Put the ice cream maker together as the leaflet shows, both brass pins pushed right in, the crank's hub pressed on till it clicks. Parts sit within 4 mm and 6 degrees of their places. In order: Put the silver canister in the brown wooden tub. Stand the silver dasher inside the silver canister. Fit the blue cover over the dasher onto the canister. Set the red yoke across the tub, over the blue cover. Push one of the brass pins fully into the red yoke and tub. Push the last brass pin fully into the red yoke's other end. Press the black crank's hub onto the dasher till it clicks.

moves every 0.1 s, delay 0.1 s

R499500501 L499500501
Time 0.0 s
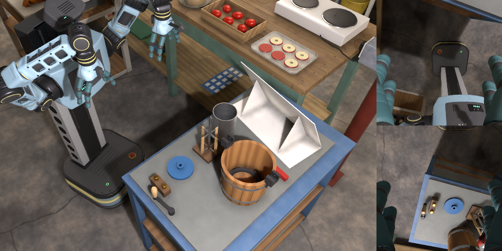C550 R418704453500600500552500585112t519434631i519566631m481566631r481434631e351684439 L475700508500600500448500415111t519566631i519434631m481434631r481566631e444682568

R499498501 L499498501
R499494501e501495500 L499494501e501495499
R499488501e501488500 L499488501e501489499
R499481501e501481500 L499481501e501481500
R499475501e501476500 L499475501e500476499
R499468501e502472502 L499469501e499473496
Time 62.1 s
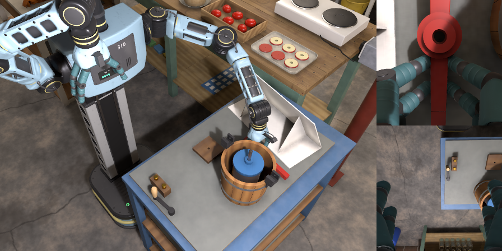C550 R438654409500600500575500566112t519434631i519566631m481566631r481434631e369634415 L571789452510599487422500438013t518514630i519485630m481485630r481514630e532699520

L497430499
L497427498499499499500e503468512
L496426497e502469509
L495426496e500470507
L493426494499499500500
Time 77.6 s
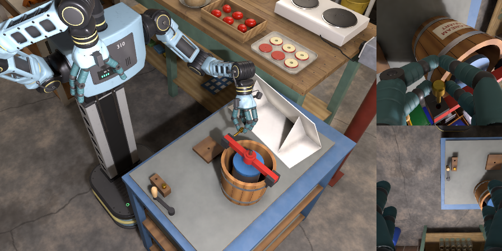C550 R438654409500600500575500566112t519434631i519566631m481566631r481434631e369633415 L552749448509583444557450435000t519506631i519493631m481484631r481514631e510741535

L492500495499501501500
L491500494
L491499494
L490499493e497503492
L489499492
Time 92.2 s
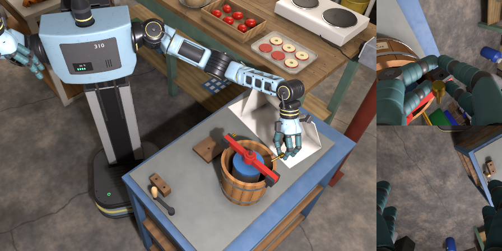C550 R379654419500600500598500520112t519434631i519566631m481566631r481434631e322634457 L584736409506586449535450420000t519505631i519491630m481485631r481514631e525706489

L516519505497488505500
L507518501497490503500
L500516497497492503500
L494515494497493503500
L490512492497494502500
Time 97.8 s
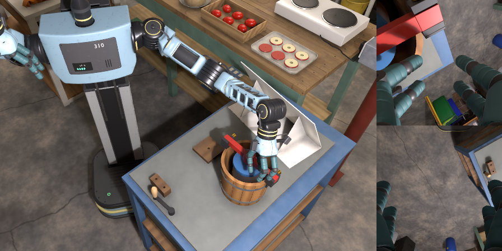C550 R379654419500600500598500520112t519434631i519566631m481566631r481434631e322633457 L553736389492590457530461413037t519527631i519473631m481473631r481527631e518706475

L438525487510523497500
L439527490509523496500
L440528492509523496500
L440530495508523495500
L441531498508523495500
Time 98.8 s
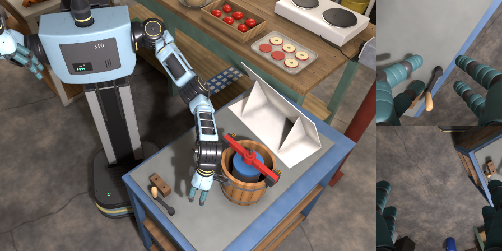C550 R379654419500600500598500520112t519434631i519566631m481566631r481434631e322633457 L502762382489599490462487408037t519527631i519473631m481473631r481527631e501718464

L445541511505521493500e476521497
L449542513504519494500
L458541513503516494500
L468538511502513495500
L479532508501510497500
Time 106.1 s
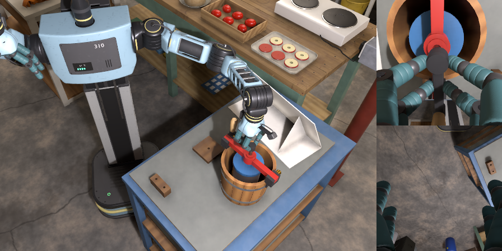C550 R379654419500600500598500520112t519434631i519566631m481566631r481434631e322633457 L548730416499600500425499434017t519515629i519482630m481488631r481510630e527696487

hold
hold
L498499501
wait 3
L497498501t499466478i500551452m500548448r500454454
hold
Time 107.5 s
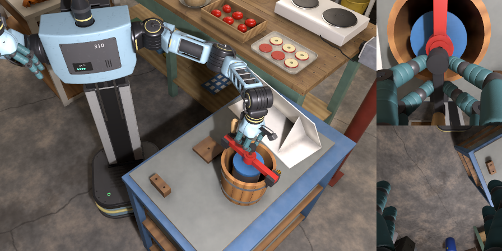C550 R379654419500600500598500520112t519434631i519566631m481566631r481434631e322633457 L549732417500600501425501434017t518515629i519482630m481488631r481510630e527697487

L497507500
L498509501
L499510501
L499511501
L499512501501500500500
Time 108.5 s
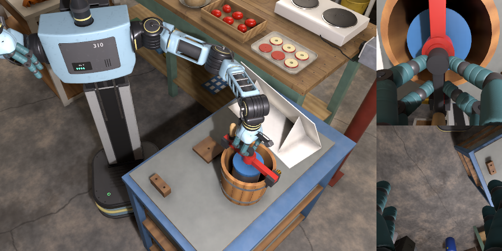C550 R378654419500600500598500520112t519434631i519566631m481566631r481434631e322633457 L548738417502600504423504436017t518515629i519482630m481488630r481510630e526698486

L501515499
hold
hold
hold
L502510500500500500500
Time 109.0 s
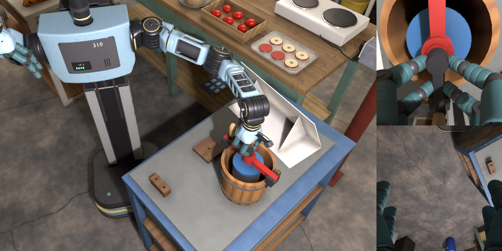C550 R377654420501600500598500520112t519434631i519566631m481566631r481434631e322634457 L548738417501600505423504436016t519514628i519481630m481488630r481510629e525698485

L502506500
L501502500499500500500
L501499500499500500500
hold
L500499501
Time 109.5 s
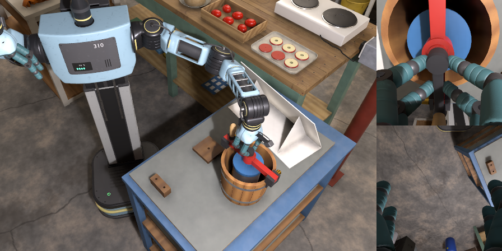C550 R379654419500600500598500520112t519434631i519566631m481566631r481434631e322634457 L548738417502600504423504436017t519515628i519482630m481488630r481510629e526698486

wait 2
Lt500480490i500532482m500531480r500470481
Lt500499500i500499500m500499500r500499500
Lt500502500i500498500m500498500r500502500
Lt500504500i500497500m500496500r500504500
Lt500510501i500492500m500487500r500514500
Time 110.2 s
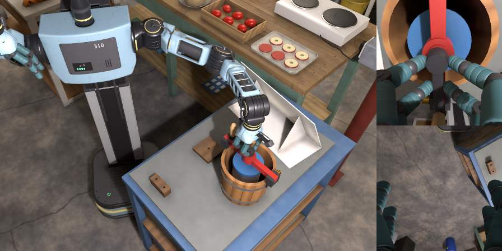C550 R379654419500600500598500520112t519434631i519566631m481566631r481434631e322633457 L548738417502600504423504436021t519516629i519479631m481485631r481512630e526698487

Lt500513501i500490500m500485499r500517500
Lt500508502i500494500m500489500r500513501
Li500499500m500495500r500506500
L498495501r500501501
L499488501t499500500
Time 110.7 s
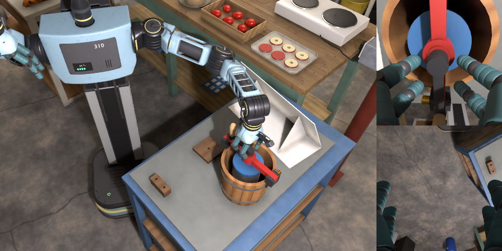C550 R379654419500600500598500520112t519434631i519566631m481566631r481434631e322633457 L548738417502600504423504436041t519528631i519471631m481472631r481528631e526698487

L499477501
L498467501
L496457503
L493448505500500499500e500476496
Re500500499 L488444509e502470501
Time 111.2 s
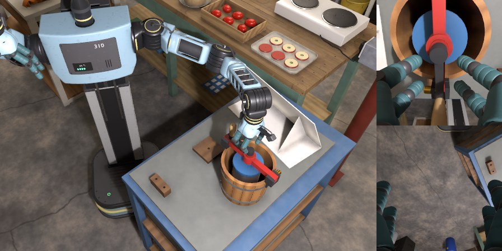C550 R379654419500600500598500520112t519434631i519566631m481566631r481434631e322633457 L548728417502600504423503436040t518528631i519472631m481471631r481528631e526695485

L482444513e503464507
L477451517e505463514
L475460518e504467517
L476472518e504476517
L480482516e503486514
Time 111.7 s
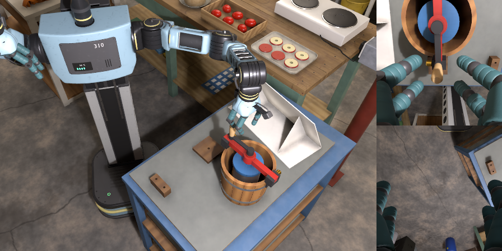C550 R379654419500600500598500520112t519434631i519566631m481566631r481434631e322633457 L541708421503600503423504436040t518528631i519472631m481471631r481528631e528682489

L485489512e502491509
hold
hold
hold
L498499501
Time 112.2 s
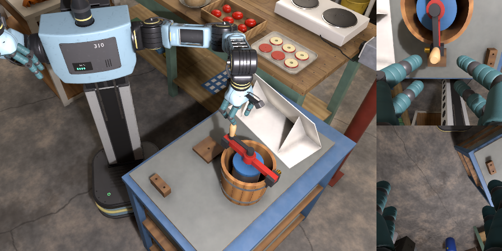C550 R379654419500600500598500520112t519434631i519566631m481566631r481434631e322633457 L536703425503600504423504436040t518528631i519472631m481471631r481528631e529678494

hold
hold
hold
hold
hold
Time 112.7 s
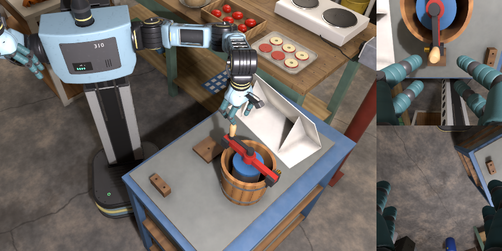C550 R379654419500600500598500520112t519434631i519566631m481566631r481434631e322633457 L536703425502600504423504436040t518528631i519472631m481471631r481528631e529678494

hold
hold
hold
hold
hold
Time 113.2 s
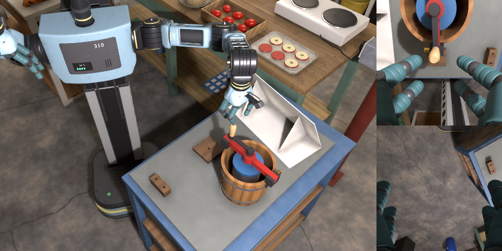C550 R379654419500600500598500520112t519434631i519566631m481566631r481434631e322633457 L536703425502600504423504436040t518528631i519472631m481471631r481528631e529678494

done
